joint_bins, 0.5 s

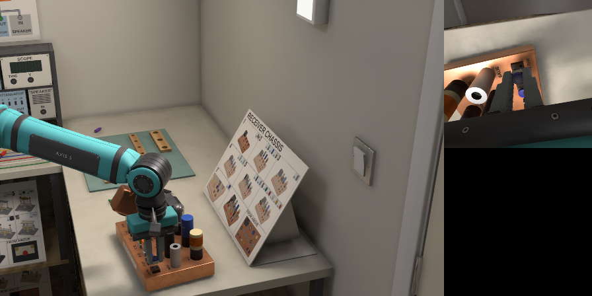R joints 98 1 102 0 77 -127, -24 -593 82, 0 0 -100, -49 87 0, 15. Base. Camera -1236 -870 948, 90 8 -42, 9 -100 0

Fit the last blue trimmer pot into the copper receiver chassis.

128 128 132 128 124 128 0 128 128 128
